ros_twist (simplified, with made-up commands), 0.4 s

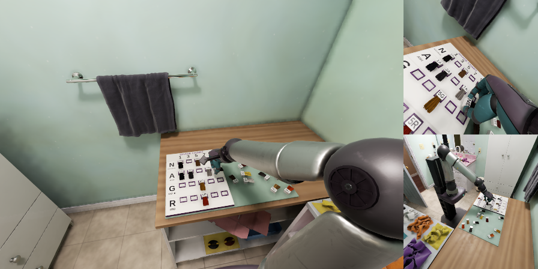R 493 54 84, -2 -1 -100, 96 28 -2, 9, tips 15 29 124, 15 62 126, 6 45 62, -10 43 56, -22 42 51. Base. Camera 28 147 639, 79 -6 -61, -7 -100 0

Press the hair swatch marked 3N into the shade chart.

twist: {linear: {x: 0.051, y: 0.057, z: 0.000}, angular: {x: 0.00, y: 0.01, z: -0.81}}
gripper: {position: 0.000}
thumb: {thumb_x: 0.000, thumb_y: 0.000, thumb_z: 0.000}
index: {index_x: 0.000, index_y: 0.000, index_z: 0.000}
middle: {middle_x: 0.000, middle_y: 0.000, middle_z: 0.000}
ring: {ring_x: 0.000, ring_y: 0.000, ring_z: 0.000}
little: {little_x: 0.000, little_y: 0.000, little_z: 0.000}
cmd_vel: {linear: {x: 0.000, y: 0.000}, angular: {z: 0.000}}
